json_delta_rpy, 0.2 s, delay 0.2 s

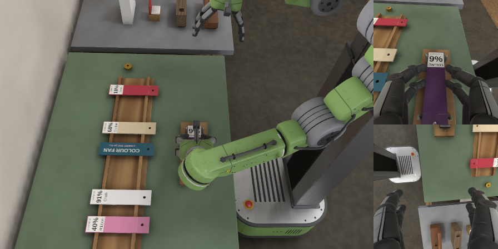R 344 -168 212, 10 9 -99, 99 -5 9, 126, tips 18 -74 147, 18 74 147, -18 74 147, -18 -74 147. L 420 146 56, -2 -70 -72, -100 2 1, 34, tips 18 25 146, 18 -25 147, -18 -27 147, -18 27 147. Base. Camera 476 651 931, -3 -55 -84, -100 2 3

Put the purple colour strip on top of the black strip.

{"left": {"position": {"x": -0.7, "y": -0.2, "z": -3.4}, "rotation": {"roll": 0.0, "pitch": -0.3, "yaw": -0.1}, "middle": {"middle_x": 0.0, "middle_y": 1.0, "middle_z": -1.0}, "ring": {"ring_x": 0.0, "ring_y": -1.1, "ring_z": -1.0}}}
